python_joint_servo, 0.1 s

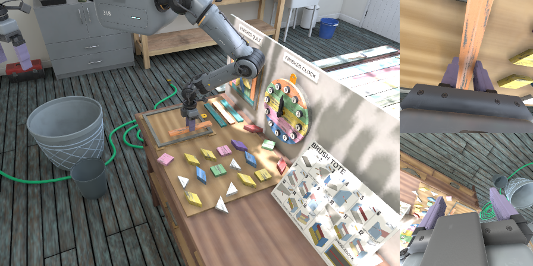R joints 129 11 -119 83 -75 40 158, 529 -77 635, 0 0 -100, 0 -100 0, 94. L joints -6 54 -99 111 24 -55 33, -36 223 89, 0 0 -100, 67 74 0, 32. Torso joints 755. Base. Camera 1057 757 1034, -71 -31 -63, -41 91 1
right.servo_j([2.254, 0.189, -2.083, 1.452, -1.304, 0.707, 2.753])
right.gripper.move(0.094)
left.servo_j([-0.113, 0.944, -1.724, 1.930, 0.419, -0.958, 0.574])
left.gripper.move(0.032)
torso.move(0.755)
base.move(0.000, 0.000, 0.000)

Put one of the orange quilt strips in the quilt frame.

left.servo_j([-0.121, 0.859, -1.704, 1.847, 0.395, -0.966, 0.589])
left.gripper.move(0.021)
